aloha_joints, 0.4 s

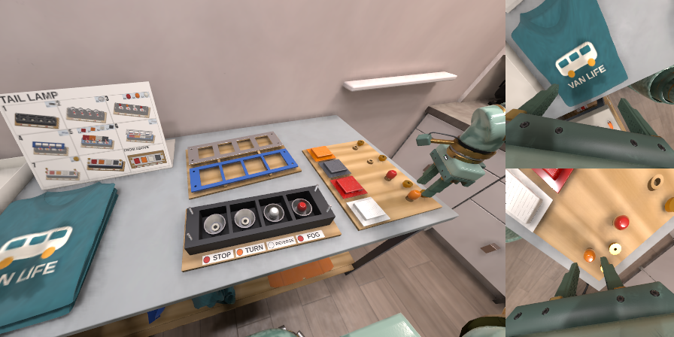R joints 124 100 -111 99 -129 109 -90, 374 -584 857, 0 0 -100, 82 -58 0, 40. L joints 112 83 -77 110 152 -140 42, 424 445 994, 0 0 -100, -66 -75 0, 110. Torso joints 210. Base. Head -14 46. Camera 203 -20 1244, 68 -17 -72, -25 -97 0
[1.961, 1.450, -1.347, 1.922, 2.661, -2.452, 0.725, 1.00, 2.171, 1.745, -1.933, 1.730, -2.245, 1.903, -1.569, 0.36, 0.210, 0.000, 0.000, 0.000, -0.249, 0.797]

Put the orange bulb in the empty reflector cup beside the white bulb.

[1.961, 1.450, -1.347, 1.923, 2.661, -2.452, 0.724, 1.00, 2.146, 1.732, -1.998, 1.726, -2.192, 1.779, -1.498, 0.36, 0.210, 0.000, 0.000, 0.000, -0.249, 0.797]
